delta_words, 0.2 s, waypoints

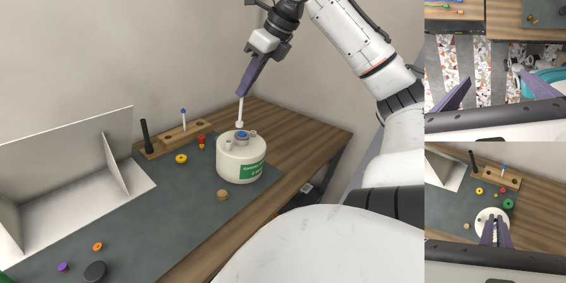R 84 212 548, -33 91 26, 62 0 78, 8. L -337 132 -254, 0 100 0, 62 0 78, 128. Base. Head -51 35. Camera 503, 0 57 82, 100 0 0

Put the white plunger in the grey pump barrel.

R right 11 down 21 near 8 cw 1 close 8 L left 1 B500500500
